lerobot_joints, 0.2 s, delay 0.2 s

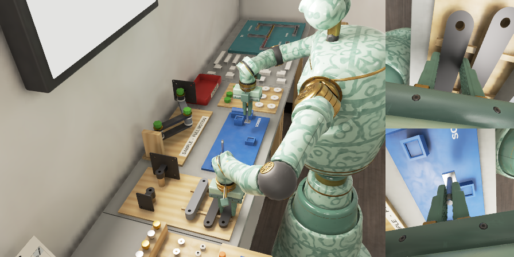R joints 65 24 -72 118 116 -136 44, 371 -65 118, 0 0 -100, -100 -4 0, 9. L joints 53 86 -82 125 85 -74 -21, 296 393 20, -1 0 -100, 100 6 -1, 32. Torso joints 333. Base. Camera -27 1202 1018, 38 -71 -59, -91 -41 -8
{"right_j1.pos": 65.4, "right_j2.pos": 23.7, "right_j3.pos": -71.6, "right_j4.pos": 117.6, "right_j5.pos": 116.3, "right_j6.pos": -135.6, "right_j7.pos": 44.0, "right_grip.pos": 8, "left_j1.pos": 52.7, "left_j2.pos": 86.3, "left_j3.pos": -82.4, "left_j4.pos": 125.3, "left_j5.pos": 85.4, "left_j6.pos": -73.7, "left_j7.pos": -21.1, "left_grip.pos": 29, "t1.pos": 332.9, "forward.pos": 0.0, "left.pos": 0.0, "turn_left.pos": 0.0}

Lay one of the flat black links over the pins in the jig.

{"right_j1.pos": 66.5, "right_j2.pos": 12.7, "right_j3.pos": -77.5, "right_j4.pos": 114.1, "right_j5.pos": 114.1, "right_j6.pos": -134.6, "right_j7.pos": 52.6, "right_grip.pos": 0, "left_j1.pos": 52.7, "left_j2.pos": 86.4, "left_j3.pos": -82.4, "left_j4.pos": 125.3, "left_j5.pos": 85.4, "left_j6.pos": -73.7, "left_j7.pos": -21.1, "left_grip.pos": 0, "t1.pos": 333.3, "forward.pos": 0.1, "left.pos": 0.0, "turn_left.pos": 0.0}
